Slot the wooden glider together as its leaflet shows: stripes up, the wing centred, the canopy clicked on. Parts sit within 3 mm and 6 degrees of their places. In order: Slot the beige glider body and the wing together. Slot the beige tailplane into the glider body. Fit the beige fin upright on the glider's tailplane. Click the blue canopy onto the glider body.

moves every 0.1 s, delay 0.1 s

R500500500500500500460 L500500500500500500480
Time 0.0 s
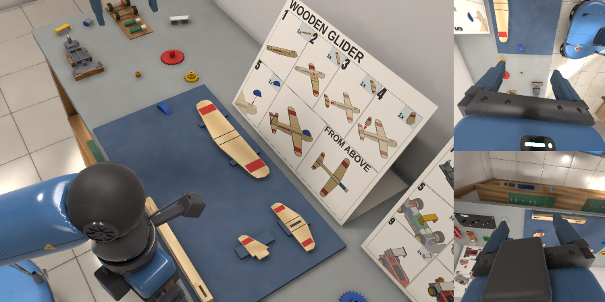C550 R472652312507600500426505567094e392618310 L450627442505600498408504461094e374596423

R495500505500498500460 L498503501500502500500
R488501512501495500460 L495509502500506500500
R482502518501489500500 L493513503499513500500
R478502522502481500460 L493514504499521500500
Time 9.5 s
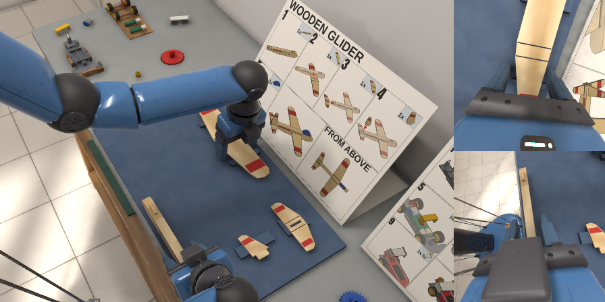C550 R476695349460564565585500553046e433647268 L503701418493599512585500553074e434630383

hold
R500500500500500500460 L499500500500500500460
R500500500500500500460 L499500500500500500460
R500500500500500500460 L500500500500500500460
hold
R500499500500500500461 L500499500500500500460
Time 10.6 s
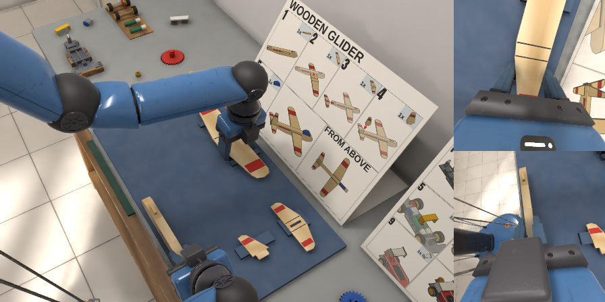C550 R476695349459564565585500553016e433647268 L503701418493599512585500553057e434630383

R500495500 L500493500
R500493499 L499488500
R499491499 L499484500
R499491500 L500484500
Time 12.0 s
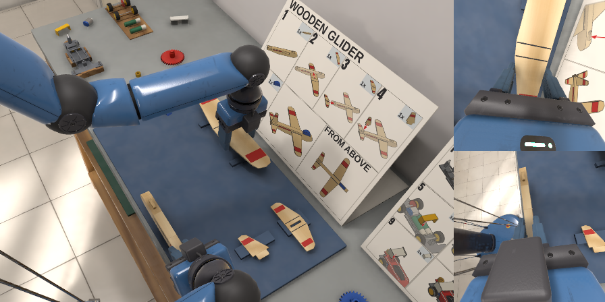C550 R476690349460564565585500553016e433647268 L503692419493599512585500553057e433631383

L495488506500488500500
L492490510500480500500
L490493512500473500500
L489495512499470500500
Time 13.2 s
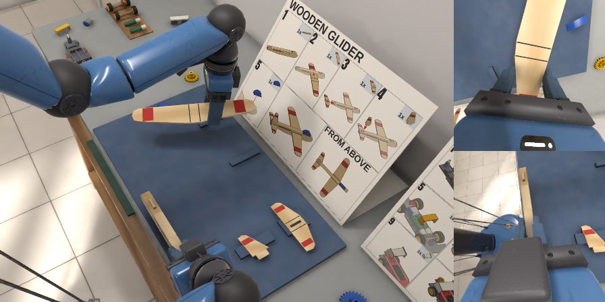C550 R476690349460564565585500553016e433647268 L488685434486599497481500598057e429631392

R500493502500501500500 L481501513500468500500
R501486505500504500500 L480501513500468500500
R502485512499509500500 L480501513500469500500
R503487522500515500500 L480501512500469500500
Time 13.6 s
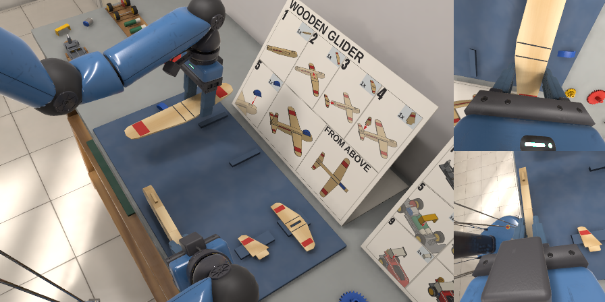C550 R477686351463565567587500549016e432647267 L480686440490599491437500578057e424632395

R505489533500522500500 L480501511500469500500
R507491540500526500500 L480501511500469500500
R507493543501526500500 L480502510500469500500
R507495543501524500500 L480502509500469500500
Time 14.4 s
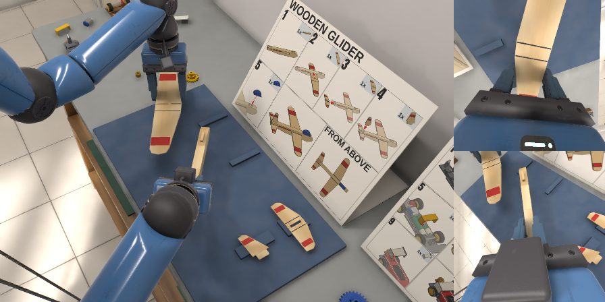C550 R482681384511565575599501484016e438647267 L463687448502599486400501493057e411638396

R504501531500518499500 L484502504500469500500
R504501530500518500500 L486503503500469500500
R505503527500519501500 L487503502500469500500
R504505524500519500500 L489503501500471500500
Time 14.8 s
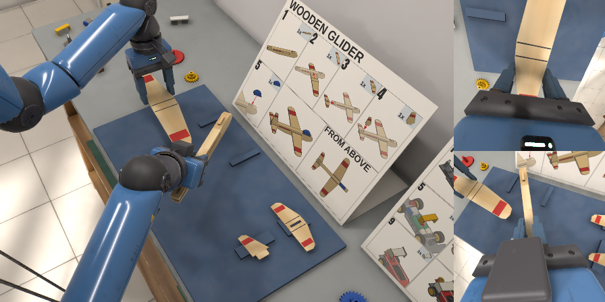C550 R484681397532565569590500457016e443647278 L456689450508599489415501448057e405640393

R503508518501516500500 L492505498500476500500
R502511513501511500500 L495505497500482500500
R501512506500506500500 L501506495500489500500
R500511501 L506506494500495500500
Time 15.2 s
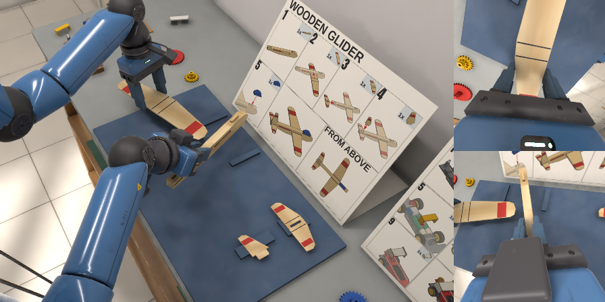C550 R485686405546564561579501439016e444646290 L453691449512599492437501423057e401642389

R500510500 L506505494
R500507500 L505503495
hold
hold
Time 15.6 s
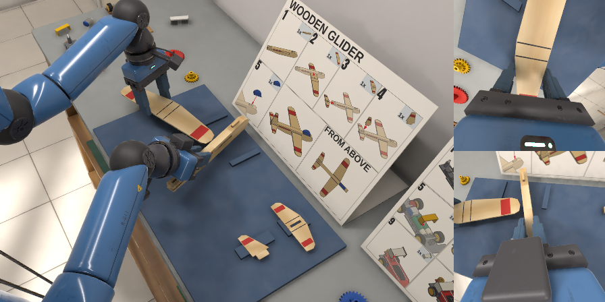C550 R485689405547565560579501438016e444646291 L456693447512599492439501421057e401643388

hold
L500500500
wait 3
R500500500 L501499499500500501500
L502498498499500502500
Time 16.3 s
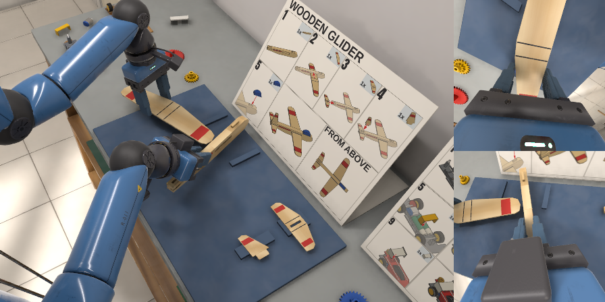C550 R485689405547565560579501439016e444646291 L456693447512599492438501421057e401643388

L503498498
L503499497
L504500496
L505500495
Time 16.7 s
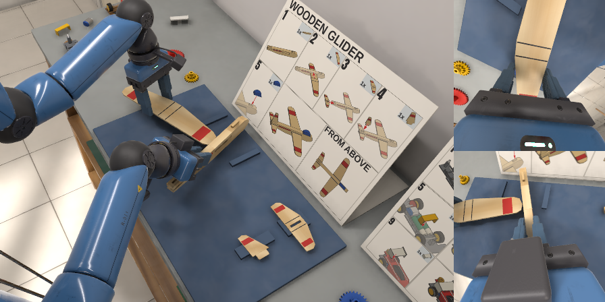C550 R485689405547565560579501439016e444646291 L457692446510599491439499421057e402642388

L507499495
L508499494
L510500492
L512500491
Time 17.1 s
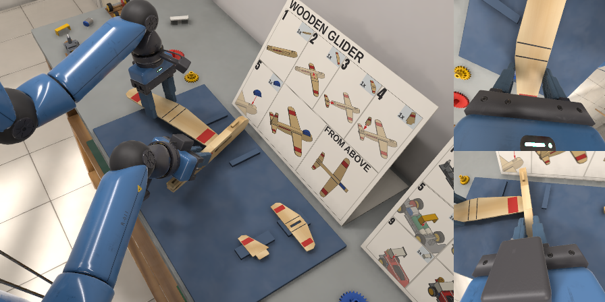C550 R485689405547565560579500439016e444646291 L460692444510599491439499421057e403642388

L514500489
L517499486
L519499485
L521499484
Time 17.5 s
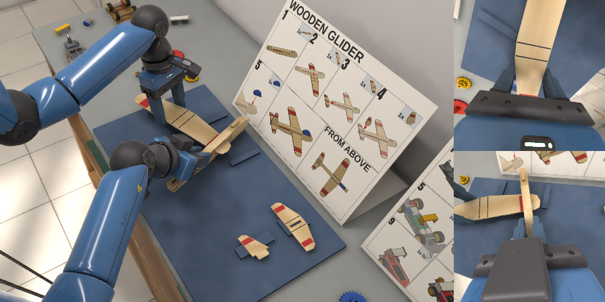C550 R485689405547565560579500439016e444646291 L466692439510599491439499421057e405642386

L521500483
L521500483
L520500484
L518499485
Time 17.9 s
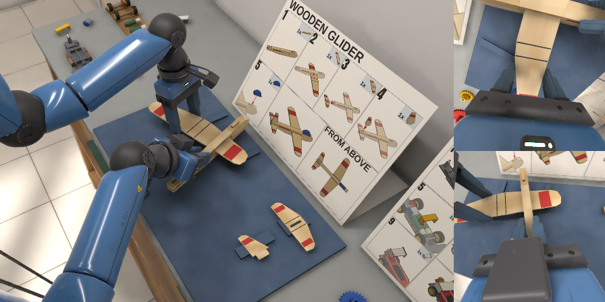C550 R485689405547565560579500438016e444646291 L475692431510599491439499421057e409642385

L516499487
L515500488
L512500490
L509499492
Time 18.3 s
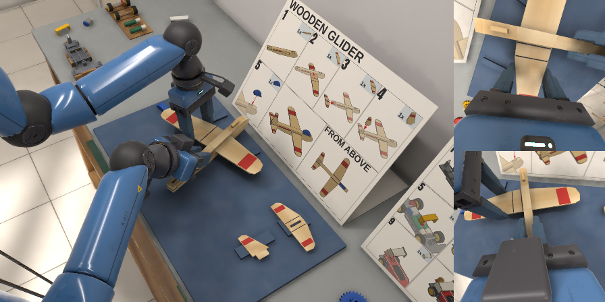C550 R485689405547565560579501439016e444646291 L483692425510599491439499421057e412641385

L507499495
L505500496
R500504499 L502503498
R500507499 L501506499
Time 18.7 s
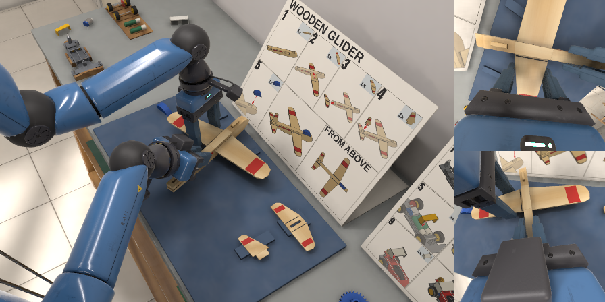C550 R485689405547565560579501439016e444646291 L486692423510599491439499421057e414640384

R500509499 L500508500
R500509500 L500509500
R500508499 L500508499
R501506499 L500505499
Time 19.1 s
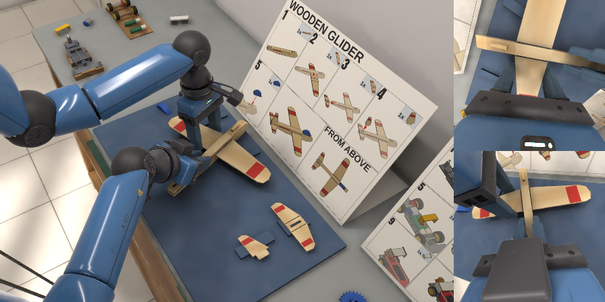C550 R485693405547565560579500439016e444646291 L486696423510599491438499421057e414640384

R500504500 L500504500
R500503500 L500502500
hold
hold
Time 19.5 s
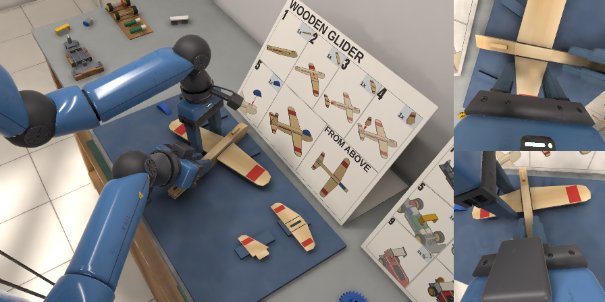C550 R485695405547564561579500438016e444646291 L487698422510599491438499421057e414640384

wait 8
L500500499
hold
R500501500499500501516
hold
hold
hold
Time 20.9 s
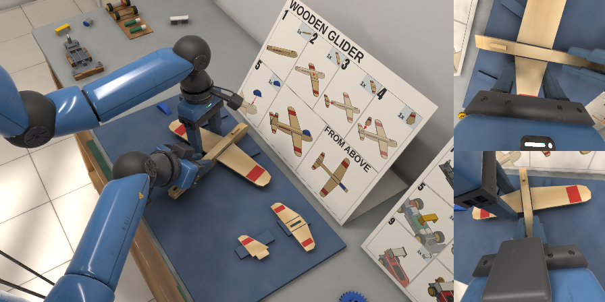C550 R485695405547564561579501439016e444646291 L487698422510599491439499421057e414640384

hold
hold
R500498500500500500500
R498491497 L500501500
